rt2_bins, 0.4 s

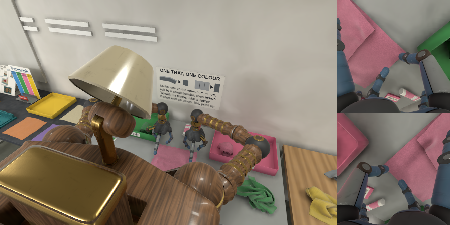R 723 -101 882, 0 0 -100, -11 99 0, 44, tips 0 -32 179, 145 0 158, 0 32 179, -146 0 157. L 710 130 883, -2 0 -100, -3 100 0, 44, tips 0 32 179, 146 0 157, 0 -32 179, -146 0 157. Base. Camera -243 -282 1908, 75 29 -60, 35 -94 -1

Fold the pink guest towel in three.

0 139 131 109 127 128 149 197 128 128 128 128 128 128 128 128 128 128 128 128 138 128 109 129 132 133 197 128 128 128 128 128 128 128 128 128 128 128 128 128 128 128
